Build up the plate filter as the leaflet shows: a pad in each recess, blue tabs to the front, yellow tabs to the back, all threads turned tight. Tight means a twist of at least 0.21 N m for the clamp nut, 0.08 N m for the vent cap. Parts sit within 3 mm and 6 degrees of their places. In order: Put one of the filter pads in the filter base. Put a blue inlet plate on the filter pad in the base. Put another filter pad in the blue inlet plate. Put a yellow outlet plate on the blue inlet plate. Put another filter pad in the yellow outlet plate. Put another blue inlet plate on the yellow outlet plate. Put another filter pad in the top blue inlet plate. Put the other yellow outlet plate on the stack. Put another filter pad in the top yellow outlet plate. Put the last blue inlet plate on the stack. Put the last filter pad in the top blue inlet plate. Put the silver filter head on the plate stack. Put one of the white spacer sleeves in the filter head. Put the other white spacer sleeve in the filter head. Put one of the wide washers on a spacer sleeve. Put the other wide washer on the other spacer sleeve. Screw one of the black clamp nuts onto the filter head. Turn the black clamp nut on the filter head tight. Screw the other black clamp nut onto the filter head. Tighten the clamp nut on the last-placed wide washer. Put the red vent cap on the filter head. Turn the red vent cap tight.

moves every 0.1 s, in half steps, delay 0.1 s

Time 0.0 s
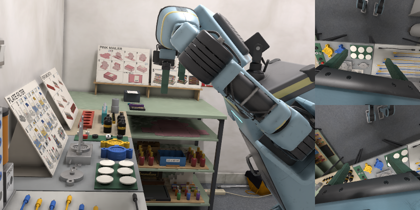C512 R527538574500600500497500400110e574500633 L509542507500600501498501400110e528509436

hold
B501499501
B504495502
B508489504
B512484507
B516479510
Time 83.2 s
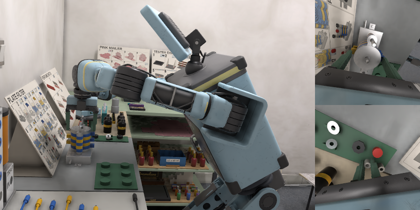C512 R427621617500600501431500428017e477563675 L433595551499600500599501514088e482537491

R499480496 L502484496
R503454488500498500500 L506468488
R513438463500488500500 L520464466e513468466
R523440436500476500500 L532470442e520468439
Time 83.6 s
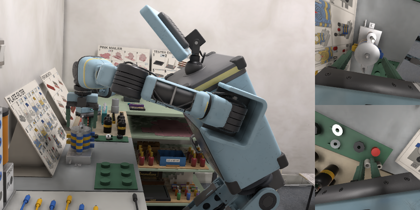C512 R427614615500600501432500427017e477561675 L434591549499600500599501514088e482535490

R530446412500470500500 L543474422e527480414
R533452402500470500500 L549480413e534486407
R532454398500468500500 L549482411e541486406
R531456399499468498500 L550484412e544488414
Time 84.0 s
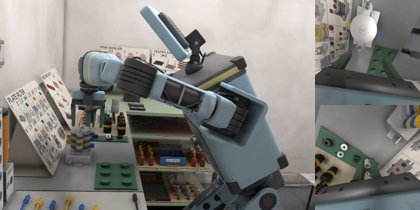C512 R433604599499600501447500415017e471556666 L442586535499600500599501514088e488530473

R526456400499470498500 L550486412
R524458396500470500500 L552490411
R520456394500470500500 L550490412499500498500
R517456394500470500500 L551490409
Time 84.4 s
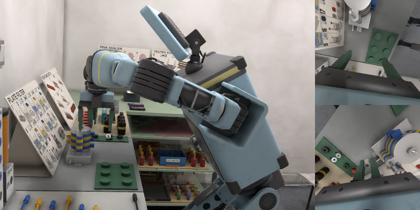C512 R440594574499600501470501404017e464552649 L454583514499600501599501514088e499528454

R508456395500470500500 L549490411e569506428
R500456394500470500500 L550490412e573508433
R488456398500470500500 L550492412e574512439
R477458406498470501500 L546492417
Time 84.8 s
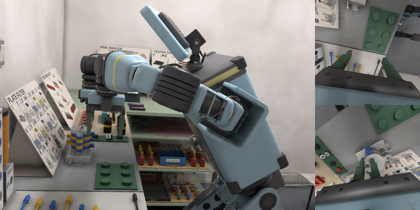C512 R441584551500600502493502400017e461546627 L465580495499600500599501514088e514530438

R473462431498468501500 L536494437
R474470457498470501500 L522494459
R483482483498482501500 L512498482
L504500495
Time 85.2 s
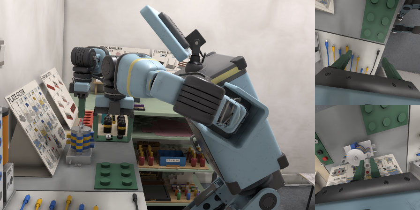C512 R436577538500600501514501401017e464541609 L472579483499600500599501514088e526533429

R498500501 L500500500
hold
R500504500
R500516500
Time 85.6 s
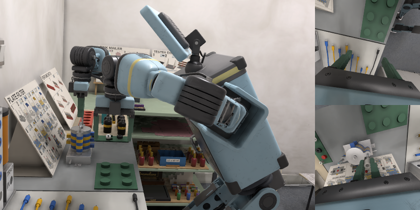C512 R436577538500600501515501401017e464540608 L472579482500600500599500514088e527534429

R500530500
R500532500
R500528500
R500540500
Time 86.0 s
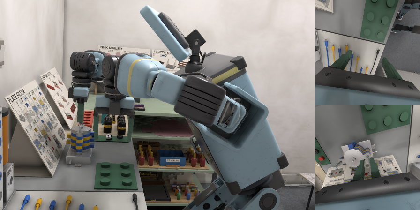C512 R436582538500600501515501401017e463543608 L472579482500600500599500514088e527534429

R500556500
R500546500
R500526500
R502510499
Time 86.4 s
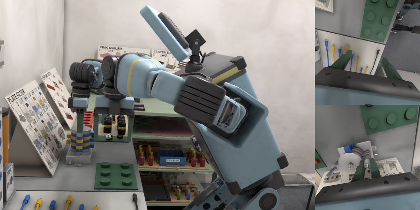C512 R436591538500600501515501401017e463548609 L472579483500600500599500514088e527534429

hold
hold
R500502500
R500502500500500500510
R500502500500500500508
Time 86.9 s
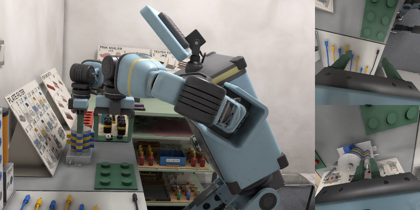C512 R436592538499600501515501401017e463549610 L472579483500600500599500514088e527534429

hold
hold
R500496500
R500470500
R500442500
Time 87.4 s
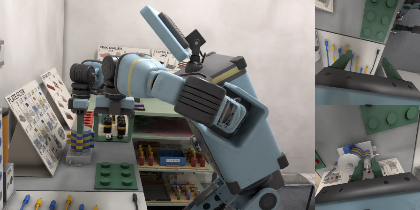C512 R436592538499600501515501401025e463549610 L472579482500600500599500514088e527534429

R502432503
R507442510
R517468534
R524494561e492486575
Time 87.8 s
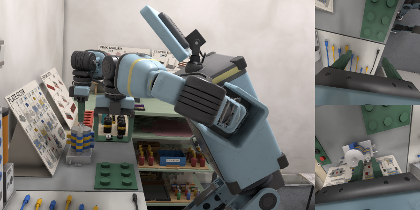C512 R437579539499600501515501401025e463542609 L472579482500600500599500514088e527534429

R519516588e494486601
R508530600e496502604
R494542605e499524602
R482544604e506526597
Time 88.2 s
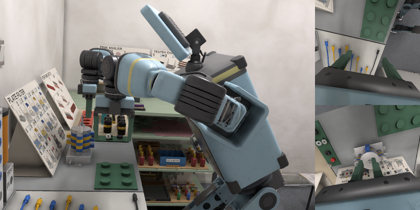C512 R440580553499600501515501401025e462541629 L472579483500600500599500514088e527533429

R473544603
R466544601502500499500
R462546598
R460546598
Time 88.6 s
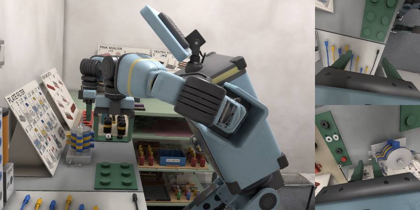C512 R435591578500600501515501401025e464547648 L472579483500600500599500514088e527534429

R459546596
R456544596
R455546594
R454544587
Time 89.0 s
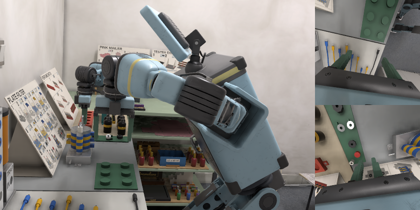C512 R425601599500600501515501401025e469553662 L472579483500600500599500514088e527534429

R465540567
R477534544e508508514
R488520521
hold
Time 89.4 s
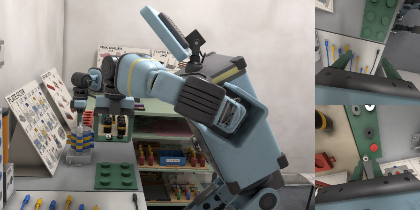C512 R418609613500600501515501401025e472557668 L472579483500600500599500514088e527534429

hold
hold
hold
R500512500
R500526500
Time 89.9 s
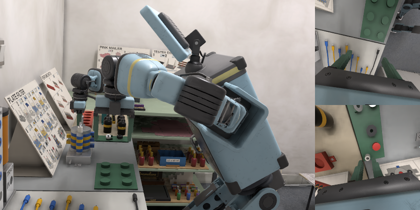C512 R417610614500600501515501401025e472556668 L472579482500600500599500514088e527534429

R500544500
R502550499
R502538499
R500520500
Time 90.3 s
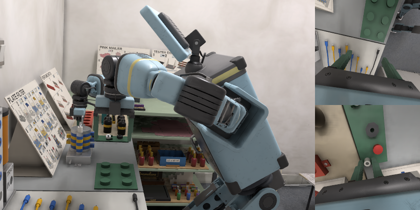C512 R417619614500600501515501401025e472560668 L472579483500600500599500514088e527534429

hold
hold
hold
R500502500500500500484
hold
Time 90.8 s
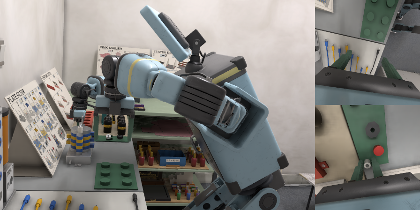C512 R417621614500600501515501401024e472561668 L472579482500600500599500514088e527534429

hold
hold
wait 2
R502480499
R503456490
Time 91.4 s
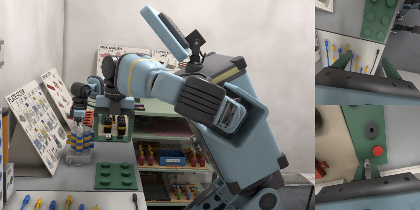C512 R417621614500600501515501401016e472561668 L472579482500600500599500514088e527534429

R507438465
R517432441
R523430422
R524432414
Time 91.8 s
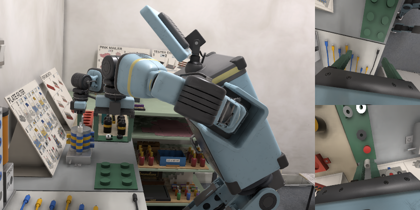C512 R419609607500600501515501401016e471557665 L472579483500600500599500514088e527534429

R523434409e477464445
R523434409e478460435
R525434408e480462431
R525434411e483460431
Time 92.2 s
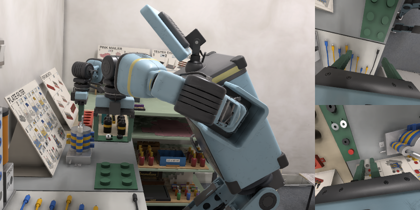C512 R425594588500600501515501401016e466549653 L472579482500600500599500514088e527533429

R526442412
R522436415
R518454433
R511470457
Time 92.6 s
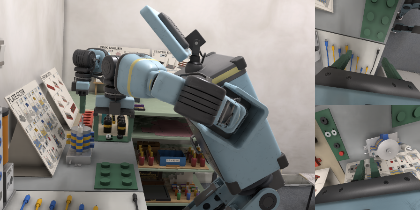C512 R430581569500600501515501401016e463541638 L472579483500600500599500514088e527534429

R505484479
hold
R500500500
hold
R500502500
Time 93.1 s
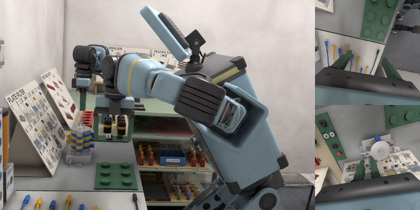C512 R432577564500600501515501401016e463539632 L472579483500600500599500514088e527534429

R501516502
R501532502
R500534500
R500528500
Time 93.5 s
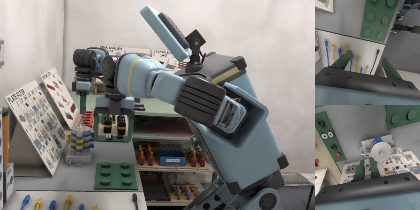C512 R432581564500600501515501401016e462541633 L472579483500600500599500514088e527534429

R500540500
R500554500
R500546500
R500526500
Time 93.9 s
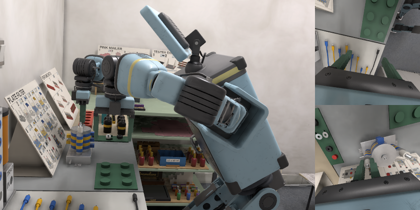C512 R432590564500600501515501401016e462545634 L472579482500600500599500514088e527534429

hold
hold
R500502500
hold
R500502500500500500510
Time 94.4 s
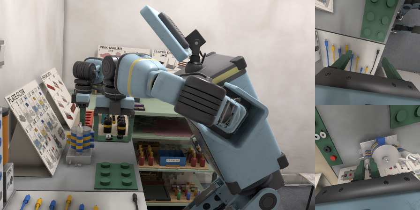C512 R432592564500600501515501401016e462547634 L472579482500600500599500514088e527534429

R500502500500500500509
hold
hold
R500496500
R500470500
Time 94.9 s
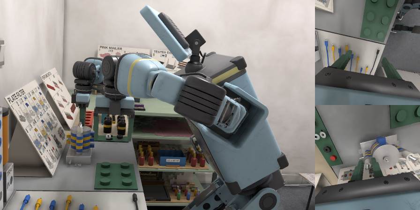C512 R432592564500600501515501401025e462547634 L472579482500600500599500514088e527534429

R500442500500502500500
R502432503500512500500
R505444511500524500500
R514474529500530500500
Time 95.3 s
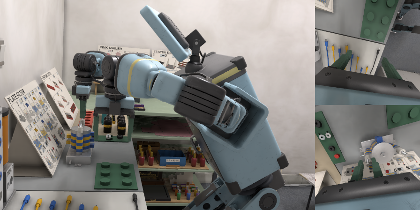C512 R432582564500600501512501401025e462542634 L472579482500600500599500514088e527534429

R523504552500530500500
R533532570500530500500e513512579
R538548576500530500500e519520592
R540562580500530500500
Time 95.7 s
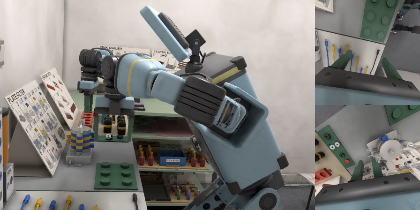C512 R436580572499600501492501400025e464542645 L472579482500600500599500514088e527534429

R540570580500530500500
R540572582502530499500
R541570581500530497506
R540572580499530498500
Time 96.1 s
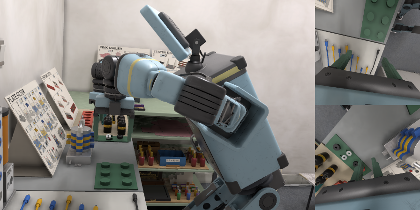C512 R444594589499600501470501405025e470549664 L472579482500600500599500514088e527533429

R537568575500528500500
R529560558500528500500
R520550538500528500500e527514530
R508530519500518500500
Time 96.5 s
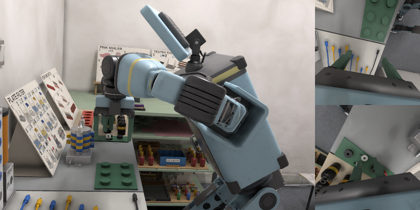C512 R452609606500600501450500413031e480556679 L472579483500600500599500514088e527533429

hold
hold
hold
hold
R500500500500456500500
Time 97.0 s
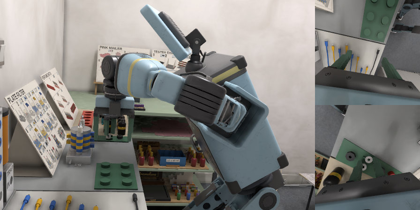C512 R454614609499600501441500419031e482557681 L472579482500600500599500514088e527533429

R500500500500414500500
R500500500502396499500
R499502498500400500500
R496510498500436500500e496500495
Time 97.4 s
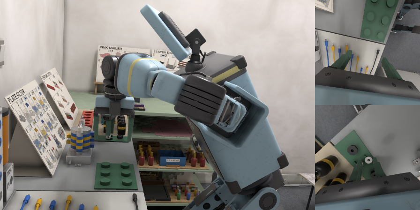C512 R454614609500600501477501403031e482558681 L472579482500600500599500514088e527533429

R494518499500478500500e495502494
R494518499e496506495
R497514500e499504498
R500510500
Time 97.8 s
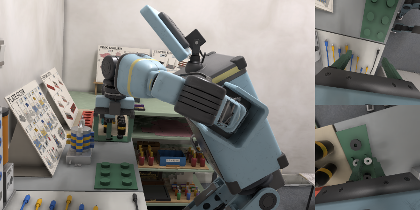C512 R453617609500600501515501401031e481558680 L472579482500600500599500514088e527533429

R500510500
hold
hold
R500500500500500500485
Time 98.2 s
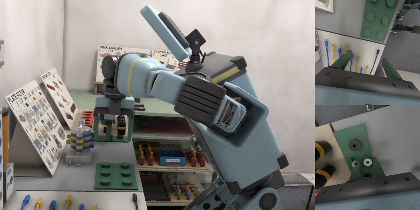C512 R453619609500600501515501401031e481559680 L472579482500600500599500514088e527533429

hold
hold
hold
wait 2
R500488500
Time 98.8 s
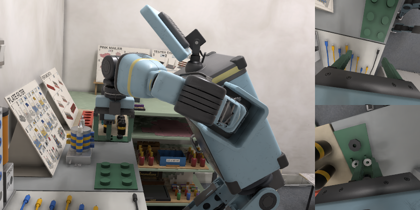C512 R453619609500600501515501401023e481559680 L472579482500600500599500514088e527533429

R500476497
R496466484
R490460465
R483456438
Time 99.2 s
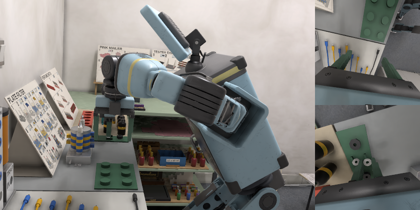C512 R452615607500600501515501401023e480557680 L472579483500600500599500514088e527533429

R479454416
R478452405e448474414
R477448403e453470408
R476448402e460468403
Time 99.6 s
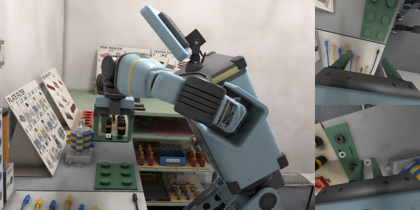C512 R448605591500600501515501401023e470553665 L472579482500600500599500514088e527533429

R476448402
R476450402
R474448403
R474450403
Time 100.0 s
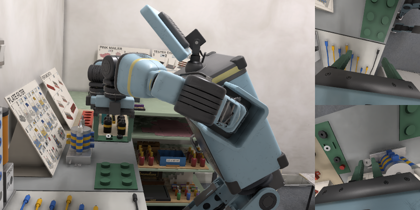C512 R444595573500600501515501401023e463547644 L472579483500600500599500514088e527533429

R476452402
R475456404
R476460409
R481466430
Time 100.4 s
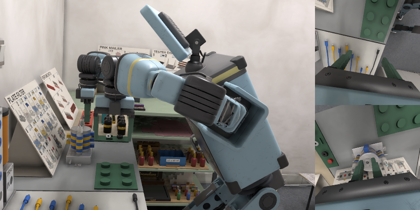C512 R438583549500600501515501401023e462541621 L472579482500600500599500514088e527533429

R489474454
R492484479
hold
R498500501
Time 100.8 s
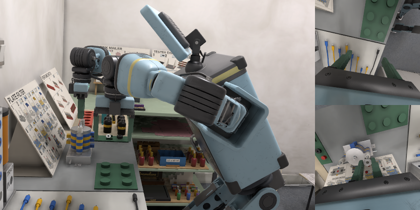C512 R436577538500600501515501401023e465538608 L472579482500600500599500514088e527533429

hold
R500504500
R500518500
R501532502
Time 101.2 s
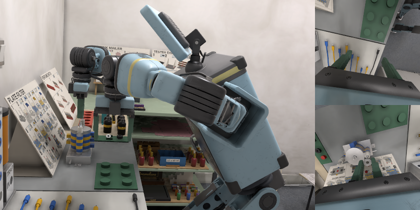C512 R436577538500600501515501401023e465538608 L472579482500600500599500514088e527533429

R501532502
R500522500
R500512500
hold
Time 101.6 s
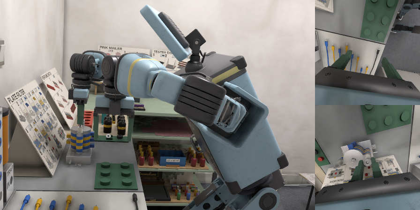C512 R436583538500600501515501401023e464541609 L472579483500600500599500514088e527533429

hold
hold
R502508499
R502516499
R500520500
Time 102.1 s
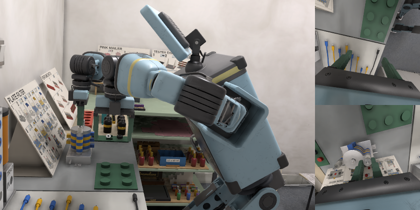C512 R436584538500600501515501401023e464542609 L472579482500600500599500514088e527533429

R498516501
R500510500
R500504500
hold
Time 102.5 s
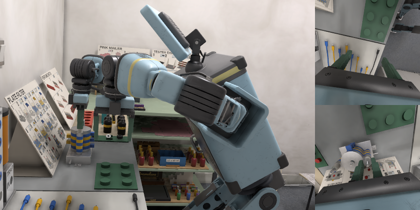C512 R436587538499600501515501401023e463543610 L472579483500600500599500514088e527533429

hold
R500504500500500500510
R500504500500500500508
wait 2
R500490500
